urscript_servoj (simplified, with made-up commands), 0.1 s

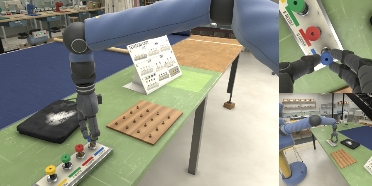R joints -56 123 47 95 -76 16 165, 754 -553 933, -1 0 -100, 75 -67 0, 16, tips 0 -20 176, 15 19 177, -15 18 177. Torso joints 616. Base. Camera 358 16 1422, 31 -85 -43, -94 -35 0
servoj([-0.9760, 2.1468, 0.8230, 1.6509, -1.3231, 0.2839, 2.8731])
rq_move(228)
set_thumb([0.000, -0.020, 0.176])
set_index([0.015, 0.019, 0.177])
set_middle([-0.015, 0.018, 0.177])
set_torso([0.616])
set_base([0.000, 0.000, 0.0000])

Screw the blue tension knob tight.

servoj([-0.9588, 2.1551, 0.7966, 1.6525, -1.3080, 0.2939, 2.8738])
rq_move(252)
set_thumb([0.000, -0.019, 0.176])
set_index([0.015, 0.018, 0.177])
set_middle([-0.015, 0.017, 0.177])
set_torso([0.615])
set_base([0.000, 0.000, -0.0002])
